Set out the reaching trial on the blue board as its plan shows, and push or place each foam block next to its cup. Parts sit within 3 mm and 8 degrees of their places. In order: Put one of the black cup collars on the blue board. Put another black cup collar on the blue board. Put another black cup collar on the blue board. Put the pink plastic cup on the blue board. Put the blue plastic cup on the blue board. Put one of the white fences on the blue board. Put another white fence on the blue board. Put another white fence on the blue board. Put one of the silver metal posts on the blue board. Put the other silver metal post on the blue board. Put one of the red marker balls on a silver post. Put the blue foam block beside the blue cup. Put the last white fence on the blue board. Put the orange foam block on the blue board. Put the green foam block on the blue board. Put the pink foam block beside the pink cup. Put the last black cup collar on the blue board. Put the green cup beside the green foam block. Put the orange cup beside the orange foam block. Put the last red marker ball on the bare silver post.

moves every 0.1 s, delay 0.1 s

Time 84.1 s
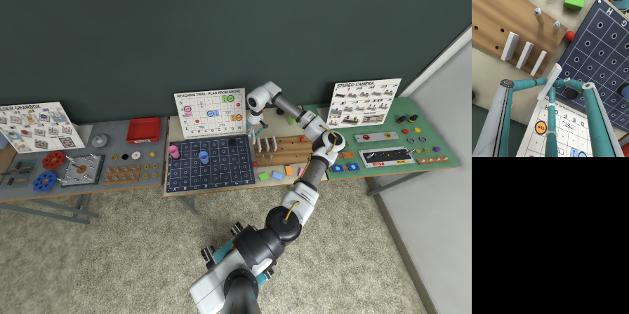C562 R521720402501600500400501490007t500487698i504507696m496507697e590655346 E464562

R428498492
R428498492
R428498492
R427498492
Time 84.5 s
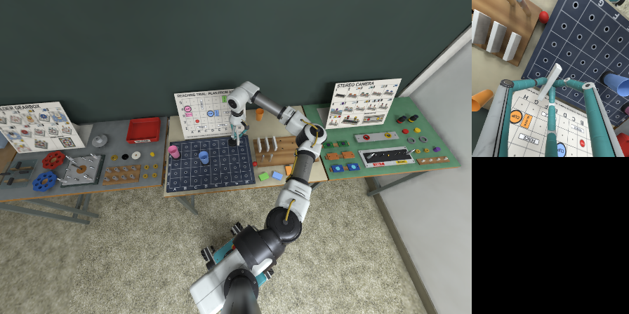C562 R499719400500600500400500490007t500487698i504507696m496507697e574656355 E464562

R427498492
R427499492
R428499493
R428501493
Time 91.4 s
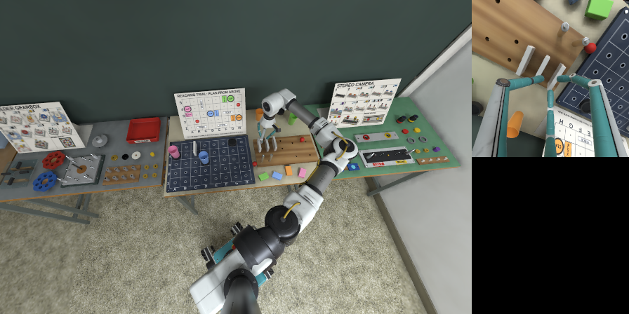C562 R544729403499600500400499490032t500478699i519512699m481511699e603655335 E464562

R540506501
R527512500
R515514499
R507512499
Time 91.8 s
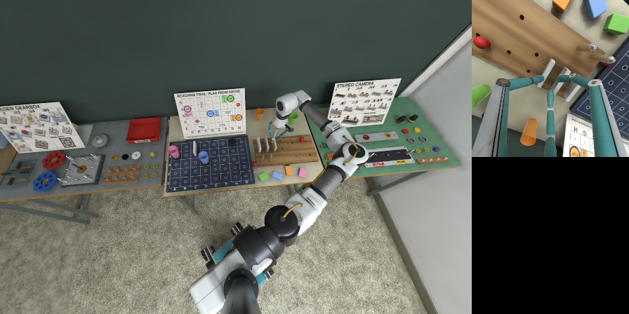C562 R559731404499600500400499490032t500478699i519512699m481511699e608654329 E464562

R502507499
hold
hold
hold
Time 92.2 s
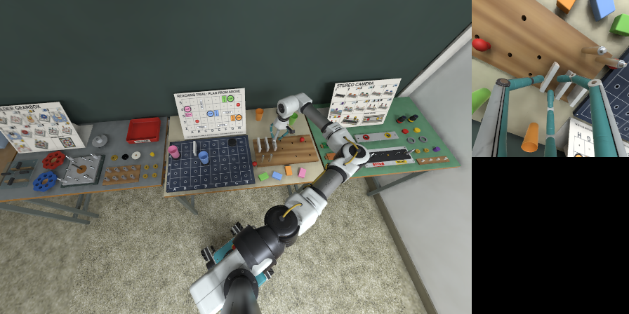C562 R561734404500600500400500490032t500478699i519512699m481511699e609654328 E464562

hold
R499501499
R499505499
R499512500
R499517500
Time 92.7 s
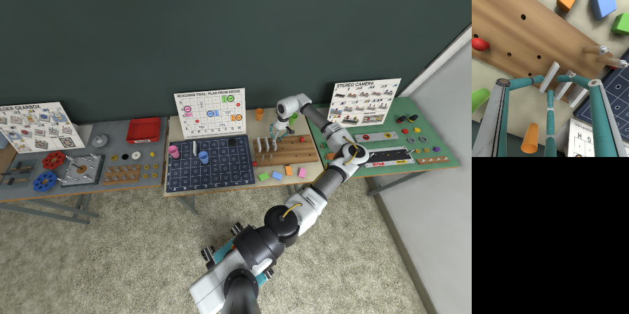C562 R561735404500600500400500490032t500478699i519512699m481511699e609654329 E464562

R499519499
R500518499
R500514499
R500509499
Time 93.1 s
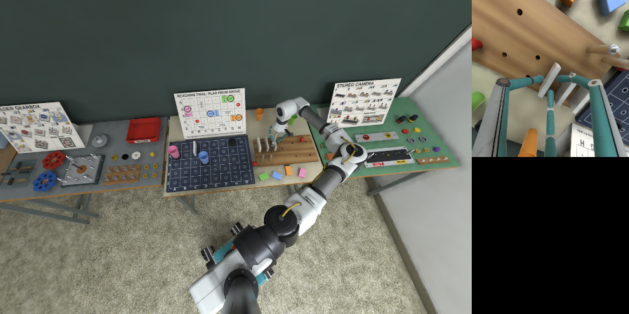C562 R560742404500600500400500490032t500478699i519512699m481511699e608655329 E464562

hold
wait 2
R499499498
hold
hold
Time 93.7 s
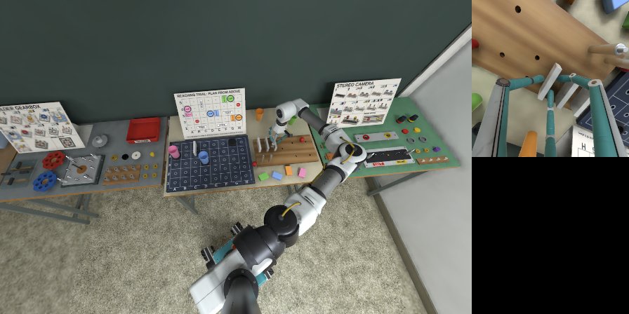C562 R560744404500600500400500490032t500478699i519512699m481511699e608655330 E464562

hold
Rt500503500i499498500m502499500
Rt500505500i494496500m504497500
Rt500505500i492495500
Rt500505500i496498500m504498500
Rt500505500i497498500m504498500
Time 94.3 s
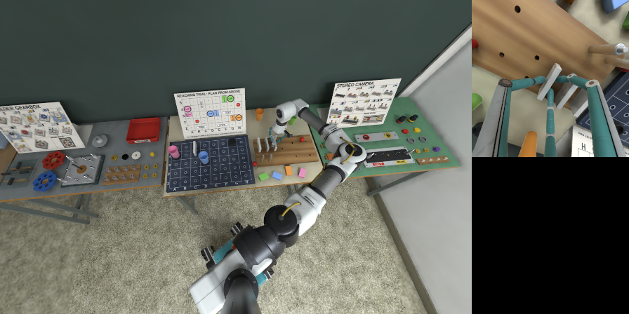C562 R560744404500600500400500490022t500482699i514508699m484509699e608655330 E464562

Rt500501500i499499500m501500500
Rt500512495i483490493m515491494
Rt500524490i470482485m529483486
R500498499t500528488i469480483m530480484
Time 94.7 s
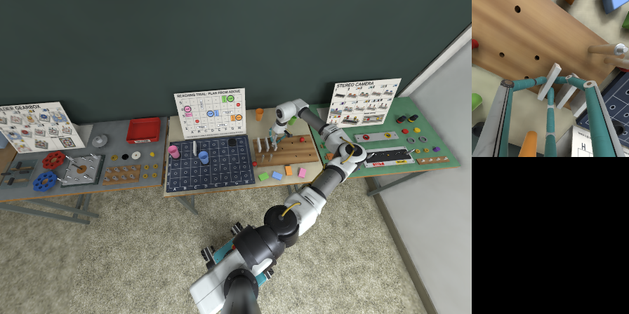C562 R560744404500600500400500490014t500485699i510507699m489508699e608655330 E464562

R500494499t500525490i476482486m523483487
R500489499t500523491i478483488m520484489
R500483498t500521492i481484489m519485490
R499477498500499500500t500520492i482485490m517486490
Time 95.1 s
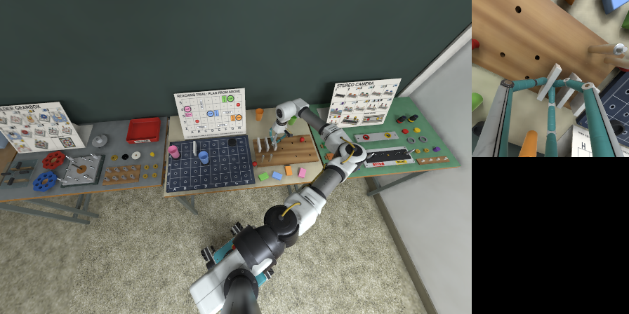C562 R560743405500600500400500490006t500487698i504507697m495507697e608655329 E464562

R497468497500496500500t500519493i483485491m517487491
R492459495500491500500i483486491m516487491
R480454489500486500500
R466453482500483499500t500518493i484486491
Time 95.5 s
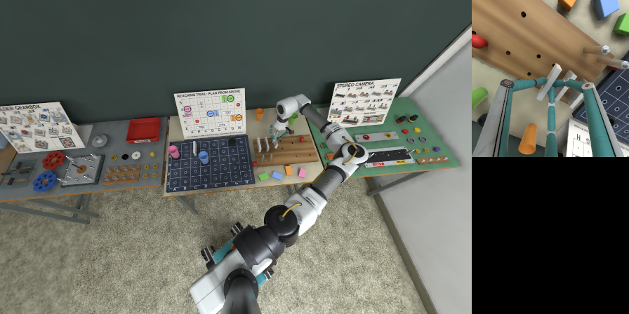C562 R560734404500600500401500486007t500486698i504507697m495507697e608654329 E464562

R452461475500481499500m515487492
R442472470500480499500t500493504i508504504m494505504
R437484467500479500500
R445491471500482500500i507504503m495504503
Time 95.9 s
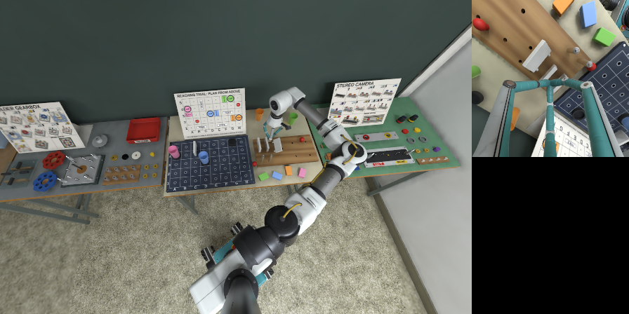C562 R547722398500600500406500467000t500493697i504502696m494502696e606654331 E464562

R464496480
hold
hold
R499499498
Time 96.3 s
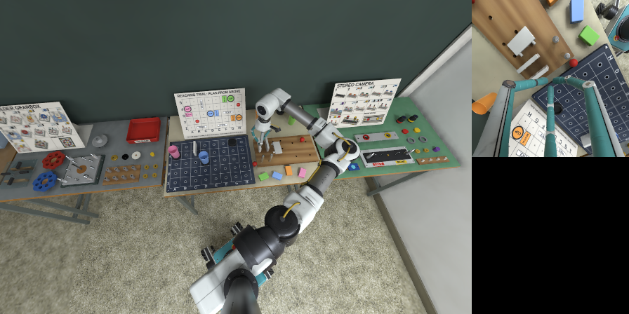C562 R533720391501600501412501453012t500487700i511506700m490506699e603655336 E464562

hold
B498499500
R500498498 B491495500
R501498498 B479488500
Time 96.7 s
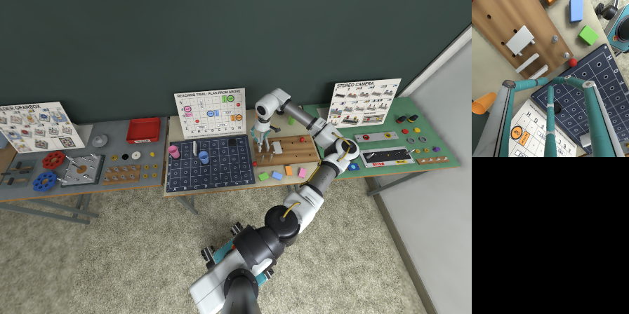C562 R533720391500600500412500453012t500487700i511506700m490506699e603655336 E464562

B466480500
B455474500
B448470499
B446470499
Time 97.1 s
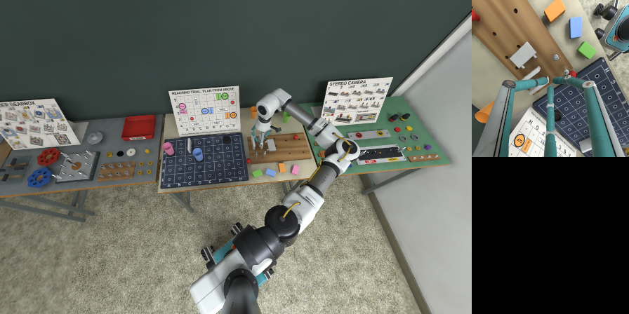C562 R535719392500600500412501453012t500487700i511506700m490506699e605655336 E464562

B449472499
B456476500
B465481500
B478488500
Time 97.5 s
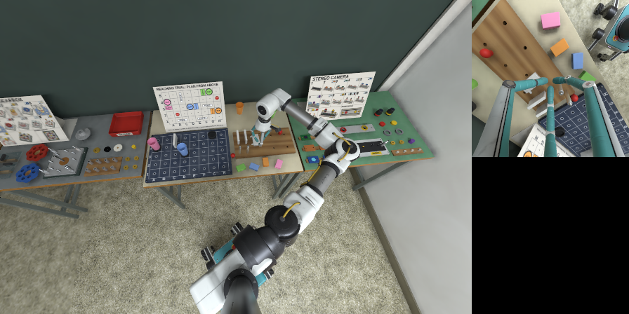C562 R533720391500600500412500453012t500487700i511506700m490506699e601655336 E464562

hold
hold
hold
hold
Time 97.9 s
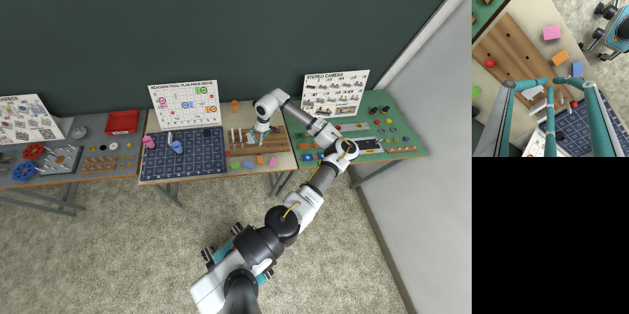C562 R532720390500600500412500453012t500487700i511506700m490506699e600655335 E464562

hold
hold
hold
hold
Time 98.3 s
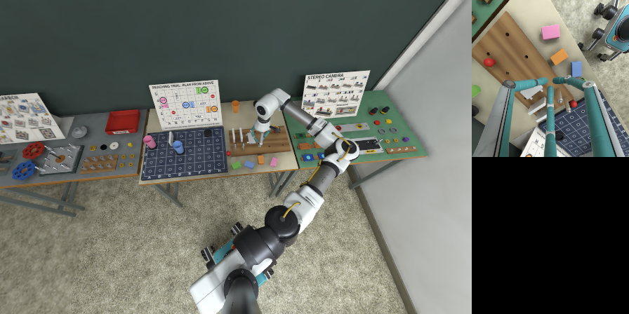C562 R533720391500600500412500453012t500487700i511506700m490506699e603655336 E464562

hold
hold
R500499500500498500500t500499500i501501500m499501500
R500500501500496500500t500494500i506503500m494503500
R500501504500491500500t500488500i510506500m489506500
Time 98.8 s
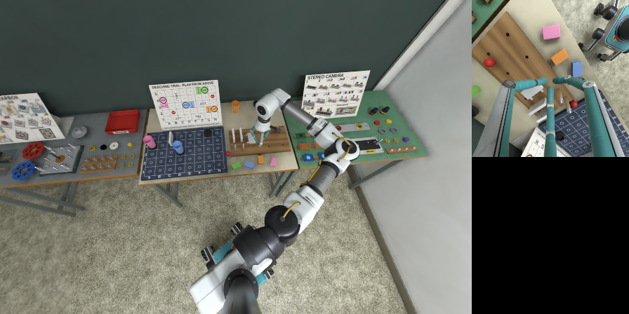C562 R533720391500600500412500452012t500487700i511506700m489506699e603655336 E464562

R500503506500487500500t500485500i514508500m486508500
R500504509500482500500t500484500i515509500m485509500
R500506511500479500500t500484500i515509500m485509500
R501507513500476500500t500483500i515509500m485508500
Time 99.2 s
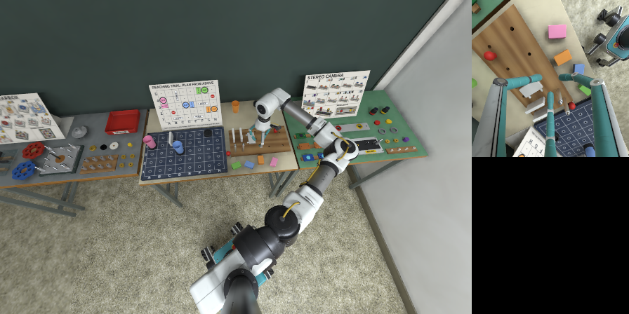C562 R533721393500600500419500442048t500470700i526515700m474515699e602655336 E464562

R501507514501475500500t500483500i515508500m485508500
R502507514501475500500t500483500i515508500m485508500
R501507514501474500500t500484500i515508500m485509500
R501507514500474500500t500488500i511507500m489507500
